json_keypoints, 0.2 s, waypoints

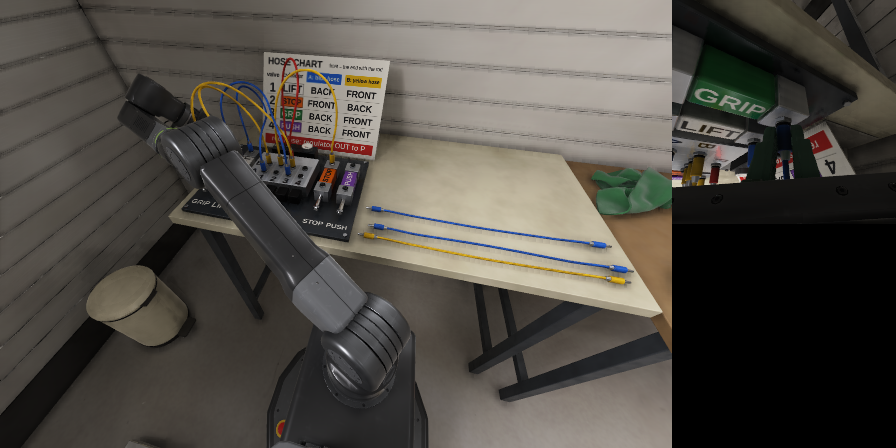R 541 522 78, 41 -48 -78, 77 64 0, 13. Base. Head 13 48. Camera -92 20 506, 65 15 -74, 23 -97 0
{"arm": {"points": [492.2, 580.1, 171.4, 528.1, 511.5, 78.3, 553.8, 533.0, 78.3]}, "base": [0.0, 0.0, 0.000], "head": [0.228, 0.839]}

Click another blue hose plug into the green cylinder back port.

{"arm": {"points": [493.2, 580.8, 170.2, 523.7, 508.0, 76.9, 559.4, 537.6, 77.0]}, "base": [0.3, 0.2, 0.000], "head": [0.225, 0.838]}
